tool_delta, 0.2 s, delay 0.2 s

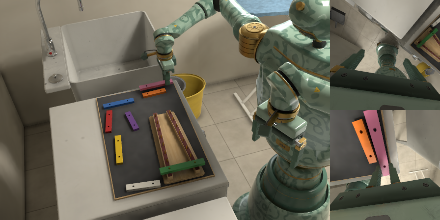R -51 1013 1310, 0 100 0, -28 0 96, 22. L 234 728 642, 0 100 0, -62 0 79, 110. Base. Camera 1056, -4 67 74, 100 6 0

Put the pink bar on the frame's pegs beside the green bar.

R505435446500500500478 L500500500500500500500 B500500500
